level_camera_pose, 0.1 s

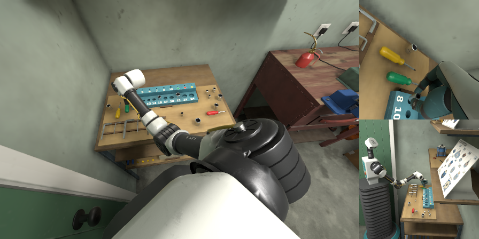R -287 569 534, 8 96 27, -98 2 20, 1, tips 15 36 124, 16 59 125, 7 44 65, -10 41 58, -22 41 52. Base. Head -43 55. Camera 658, 0 82 57, 100 0 0
R428642384508596527402502520001t500500500i500500500m500500500r500500500l500500500 B500500500 E500500

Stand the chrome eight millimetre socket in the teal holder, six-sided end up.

R428642387513593535405501531000t501507498i501494497m500501499r500501499 E500499
